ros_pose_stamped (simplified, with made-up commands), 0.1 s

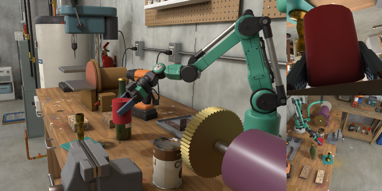R 419 -7 152, 67 41 -62, -52 85 0, 58. Camera 207 738 376, 17 -96 -23, -98 -18 0
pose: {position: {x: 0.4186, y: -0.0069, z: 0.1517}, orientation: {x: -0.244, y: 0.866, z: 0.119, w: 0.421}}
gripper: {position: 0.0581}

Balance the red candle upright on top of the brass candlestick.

pose: {position: {x: 0.4584, y: -0.0074, z: 0.1827}, orientation: {x: -0.171, y: 0.883, z: 0.084, w: 0.429}}
gripper: {position: 0.0481}
